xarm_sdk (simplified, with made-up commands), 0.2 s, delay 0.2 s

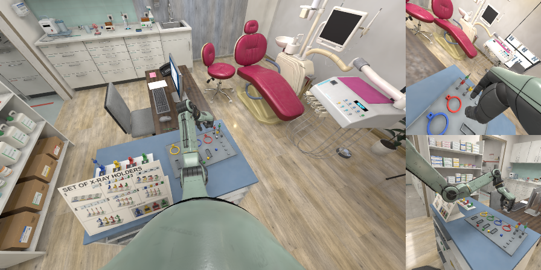R 744 13 177, -1 0 -100, 54 -84 0, 12, tips 19 34 149, 21 79 151, 8 52 90, -13 48 80. Base. Camera 107 2 871, 64 2 -77, 3 -100 0
arm.set_servo_cartesian([744.5, 13.4, 176.9, -179.9, 0.3, 32.6])
arm.set_gripper_position(89)
arm.move_thumb(19.4, 34.0, 148.9)
arm.move_index(20.7, 78.6, 150.6)
arm.move_middle(8.3, 51.9, 89.6)
arm.move_ring(-13.2, 48.5, 79.8)
base.move(0.0, 0.0, 0.0)

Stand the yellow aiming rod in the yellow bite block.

arm.set_servo_cartesian([782.2, -76.2, 155.6, -179.9, 0.3, 22.2])
arm.set_gripper_position(90)
arm.move_thumb(19.3, 34.2, 148.9)
arm.move_index(20.6, 78.4, 150.6)
arm.move_middle(8.3, 51.9, 89.7)
arm.move_ring(-13.2, 48.4, 79.1)
